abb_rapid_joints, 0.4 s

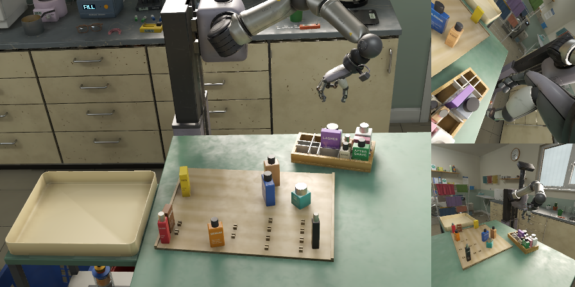R joints 120 -8 -56 78 30 -100 139, 408 -351 201, 1 2 -100, -97 22 -1, 45, tips 12 10 105, 20 68 105, 5 68 106, -8 34 55. Torso joints 815. Base. Camera 268 -1876 1102, -13 81 -57, 99 10 -8
MoveAbsJ [119.9,-7.9,-56.4,78.1,30.0,-100.4,139.0], vmax, fine, tool0;
g_MoveTo 45.4;
Set_thumb [12.2,10.0,104.9];
Set_index [20.1,67.8,105.3];
Set_middle [5.0,68.3,105.7];
Set_ring [-8.2,33.8,55.2];
Set_torso [815.0];
Set_base [0.0,0.0,0.0];

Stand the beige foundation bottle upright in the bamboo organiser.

MoveAbsJ [122.1,-3.6,-58.9,79.0,26.3,-98.5,137.3], vmax, fine, tool0;
Set_thumb [12.3,10.1,104.9];
Set_index [20.0,68.0,105.3];
Set_middle [5.0,68.1,105.7];
Set_ring [-8.2,33.9,55.2];
Set_base [0.2,0.2,0.0];
